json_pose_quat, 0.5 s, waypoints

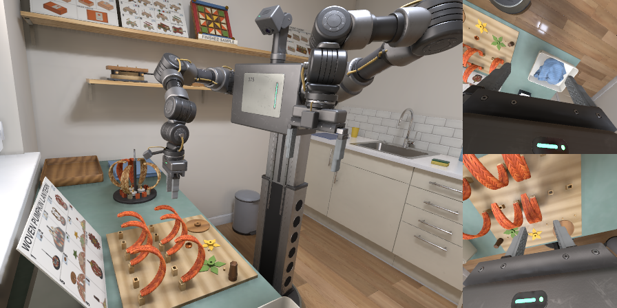R 536 -12 224, 3 -1 -100, -24 -97 0, 53. L 429 434 442, 0 0 -100, 0 100 0, 110. Base. Camera 980 738 598, -67 -70 -25, -73 68 7
{"right": {"position": [0.536, -0.012, 0.224], "rotation": [0.004, 0.992, -0.123, 0.016], "gripper": 0.053}, "left": {"position": [0.429, 0.434, 0.442], "rotation": [0.000, 0.000, 1.000, -0.002], "gripper": 0.110}, "base": [0.000, 0.000, 0.000]}

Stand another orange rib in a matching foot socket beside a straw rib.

{"right": {"position": [0.536, -0.016, 0.224], "rotation": [0.002, 0.992, -0.123, 0.015]}, "left": {"position": [0.431, 0.430, 0.444], "rotation": [0.000, 0.000, 1.000, 0.000]}, "base": [0.000, 0.000, 0.039]}
